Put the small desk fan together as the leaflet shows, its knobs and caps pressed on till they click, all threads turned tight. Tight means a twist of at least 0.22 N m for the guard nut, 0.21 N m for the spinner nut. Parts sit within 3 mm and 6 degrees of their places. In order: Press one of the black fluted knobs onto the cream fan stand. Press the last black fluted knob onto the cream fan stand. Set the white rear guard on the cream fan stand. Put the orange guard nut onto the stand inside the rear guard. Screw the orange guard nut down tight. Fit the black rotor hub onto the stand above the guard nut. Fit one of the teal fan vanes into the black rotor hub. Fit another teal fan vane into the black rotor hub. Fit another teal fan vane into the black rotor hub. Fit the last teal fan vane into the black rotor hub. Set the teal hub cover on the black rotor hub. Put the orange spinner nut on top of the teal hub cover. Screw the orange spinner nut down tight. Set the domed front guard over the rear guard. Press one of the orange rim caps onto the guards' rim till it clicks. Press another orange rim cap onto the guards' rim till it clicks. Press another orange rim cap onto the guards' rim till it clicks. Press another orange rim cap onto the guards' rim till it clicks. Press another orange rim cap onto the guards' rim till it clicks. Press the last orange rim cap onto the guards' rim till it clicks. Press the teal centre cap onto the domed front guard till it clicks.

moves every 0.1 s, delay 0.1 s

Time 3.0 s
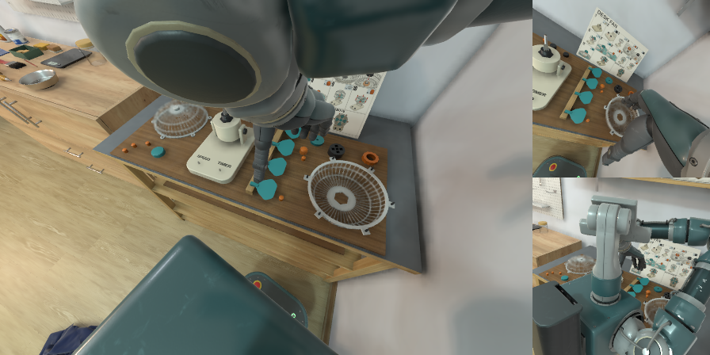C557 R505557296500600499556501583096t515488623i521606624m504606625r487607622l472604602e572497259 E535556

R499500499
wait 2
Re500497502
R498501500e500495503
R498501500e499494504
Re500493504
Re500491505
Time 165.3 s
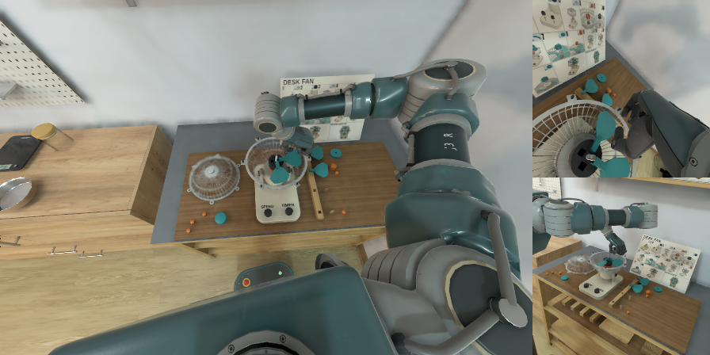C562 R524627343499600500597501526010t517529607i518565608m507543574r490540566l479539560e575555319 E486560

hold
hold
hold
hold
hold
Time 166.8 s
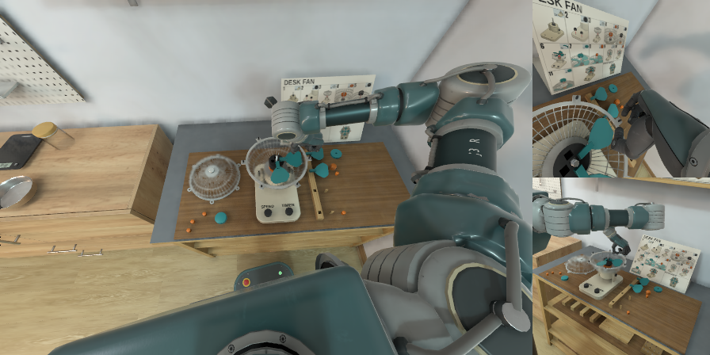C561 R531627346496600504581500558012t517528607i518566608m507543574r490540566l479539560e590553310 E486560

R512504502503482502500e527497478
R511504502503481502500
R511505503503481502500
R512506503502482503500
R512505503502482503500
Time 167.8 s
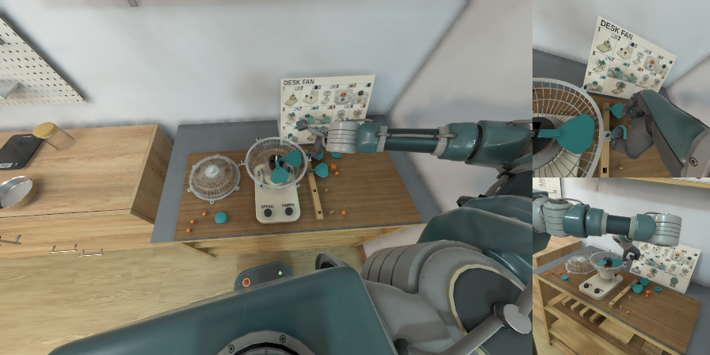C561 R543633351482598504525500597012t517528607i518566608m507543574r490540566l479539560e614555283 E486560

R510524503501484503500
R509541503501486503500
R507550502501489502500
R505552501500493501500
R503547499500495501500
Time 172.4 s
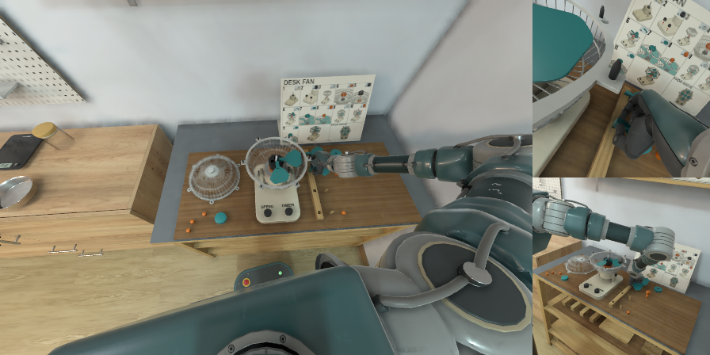C561 R549668354476597499493500600001t518534606i519556609m507544567r490540559l479540554e610564288 E486560

R496445500499495500500m500500497r500501498l500501498e514478480
R494444499500493500500
R493447497500490500500m500501498r500501499l500501499
R491452497500486500500
R489465497500483500500
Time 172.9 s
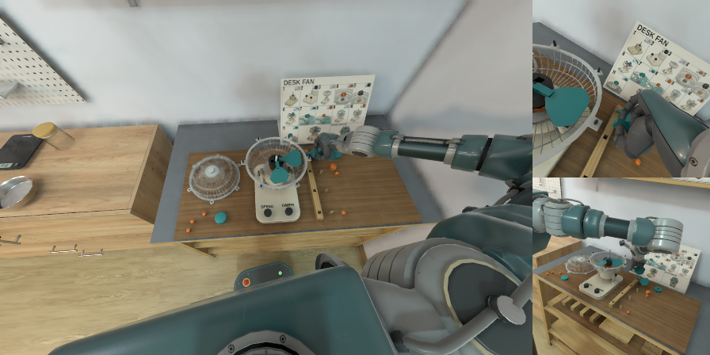C561 R547639354477597495480500598001t518534606i519556609m507544563r490542557l478542551e616555278 E486560

R488477498500481500500r499501499
R488486498500480500500
R488491497500481500500
R488494496500481499500
R489496496500481499500
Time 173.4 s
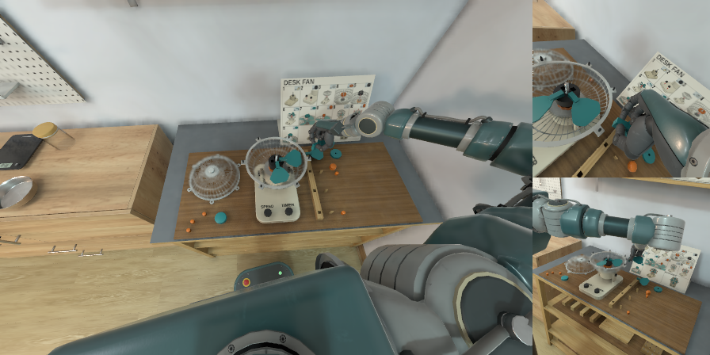C561 R542629352480597488448500585001t518534606i519556609m507545563r490543556l478542551e615554280 E486560

R488497496500481500500
R488497496500481500500
R488497497500480500500
R489497497500480500500
R489497496501481500500
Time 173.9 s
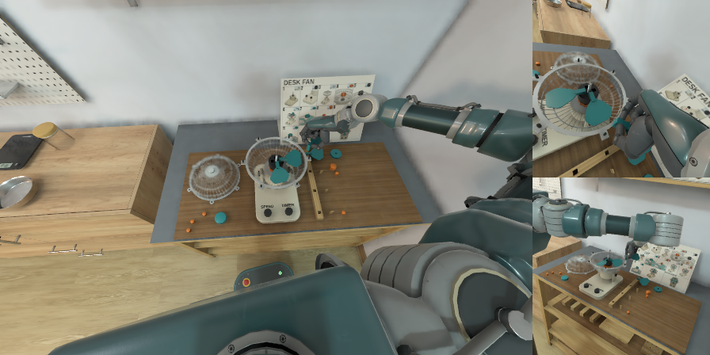C561 R536628351486597482421500561001t518534606i519556609m507545563r490543556l478542551e611554287 E486560

R488497496501481499500
R488497496500481499500e489499517
R488498496500481500500e489499517
R489498496500481500500e488501516
R489498496500481500500e487502517
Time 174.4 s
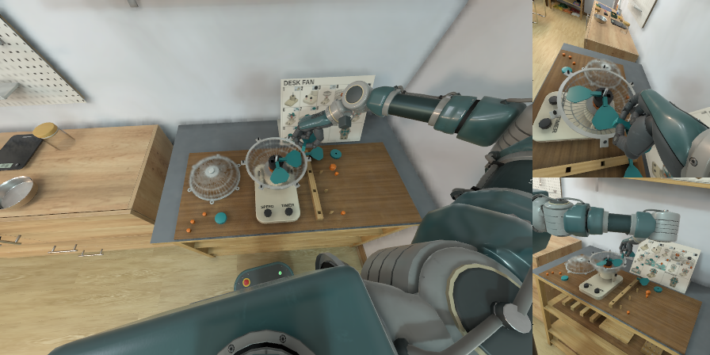C561 R531627349493597479404500530001t518534606i519556609m507545563r490543556l478542551e606554295 E486560

R489497497500481500500e486500517
R488497496501481499500
R488498496501481499500
R488498496500481500500
R488498496500481500500
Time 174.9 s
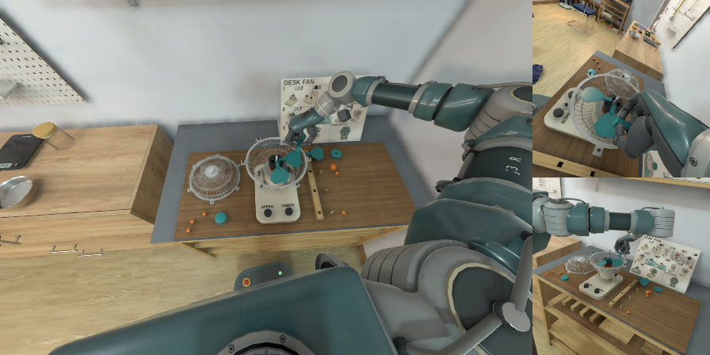C561 R525626348501598479400500494001t518534606i519556609m507545563r490543556l478542551e598554304 E486560

R488498496500482500500
R489497496500482500500
R489497496500481500500e481498516
R488498495500481499500
R488498496501481499500
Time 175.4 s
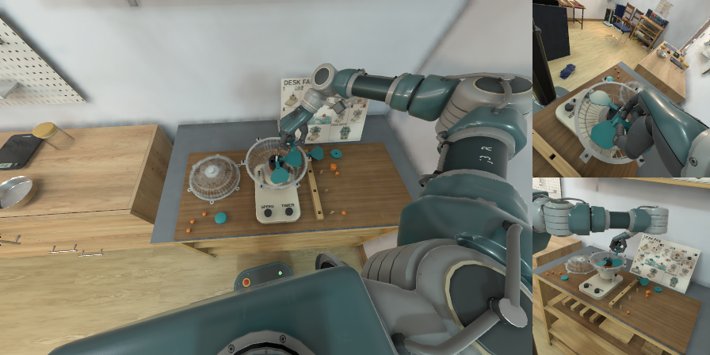C562 R520625346508598480408500460001t518534606i519556609m507545563r490543556l478542551e588554312 E486560

R489497496501481500500
R489497495500481500500
R489498495500481500500
R488498496500481500500
R488498496500481500500e478497512
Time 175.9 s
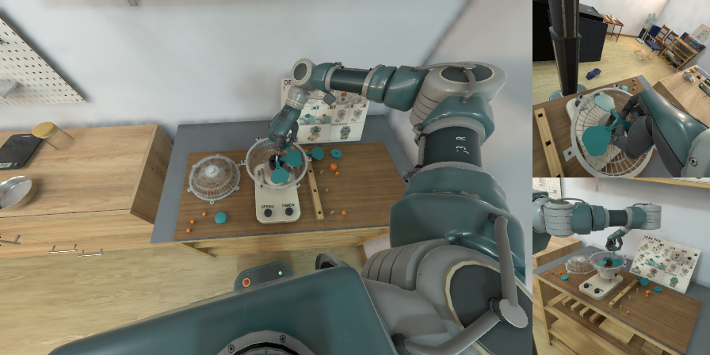C562 R515624345514598485428500430001t518534606i519556609m507545563r490543556l478542551e578555318 E486560

R489498495500481500500
R489497495500481499500
R489498495501481500500
R489499496501481500500
R489500496500481500500e479499508
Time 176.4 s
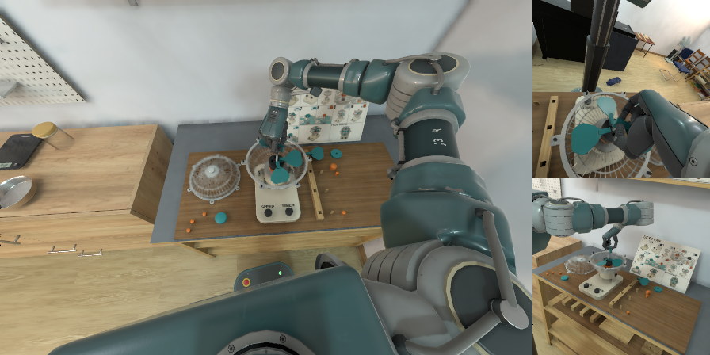C562 R509623343518598492457500410001t518534606i519556609m507545563r490543556l478542551e567554322 E486560

R488500495500481500500e476495507
R489500495500481500500e478494506
R490502495500482500500
R490505496500482500500
R491509496500484500500
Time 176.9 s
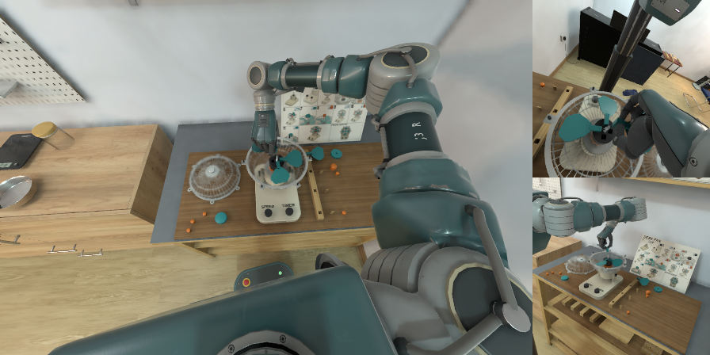C562 R504624342519598498491500400001t518534606i519556609m507545563r490543556l478542551e557553326 E486560

R493514497500488500500
R496515497500493499500
R498514498
R499510499501500500500
R500506499
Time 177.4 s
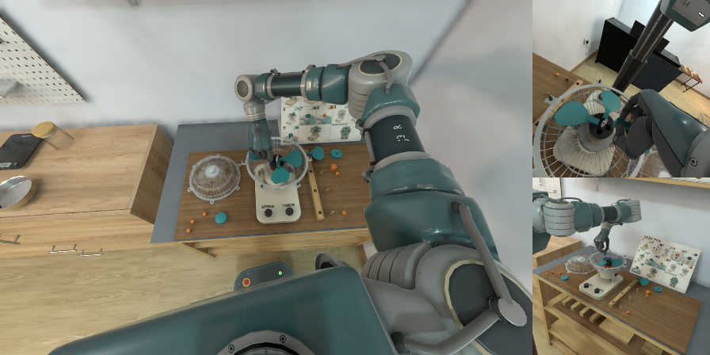C562 R502631341520598501506500400001t518534606i519556609m507545563r490543556l478542551e552557326 E486560

R500503498
R499503498
hold
R499501499
hold
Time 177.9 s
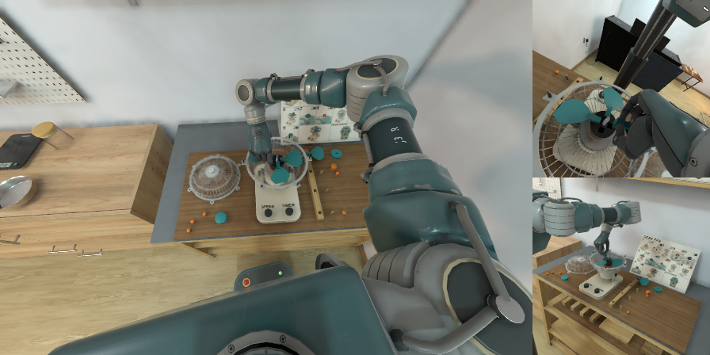C562 R502633341519598501506500400001t518534606i519556609m507545563r490543556l478542551e552558326 E486560

hold
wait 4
R500500498500498500500
R502501498500497500500e499498500
R502502497500496500500e499499500
R502502498500497500500e499500500
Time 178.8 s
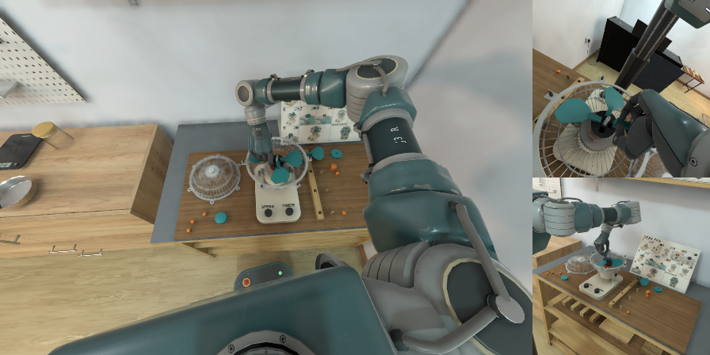C562 R503634341519598502509500400001t518534606i519556609m507545563r490543556l478542551e552557326 E486560

R501503498500497500500
R501504499
hold
hold
hold
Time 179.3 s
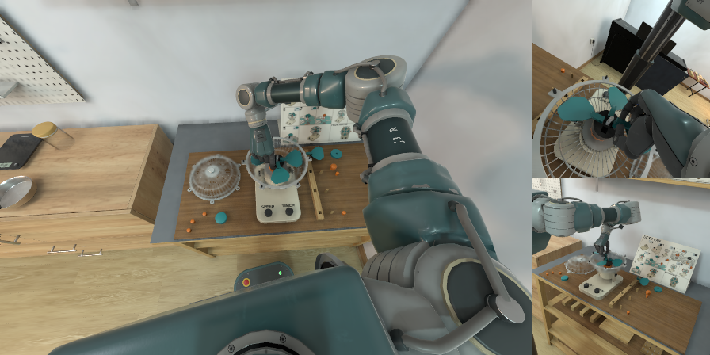C562 R503636341519598502512500401001t518534606i519556609m507545563r490543556l478542551e552558326 E486560

hold
hold
R499504498
R499508498500499500500
R499506498
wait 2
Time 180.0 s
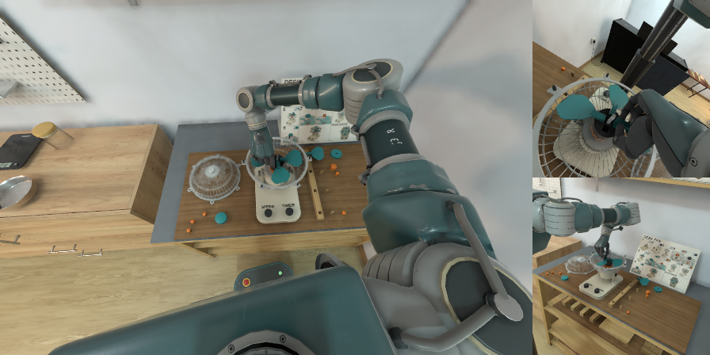C562 R503638340519598502513500401001t518534606i519556609m507545563r490543556l478542551e551559326 E486560

hold
hold
R500503498
R500507498
R500507498
R499506498
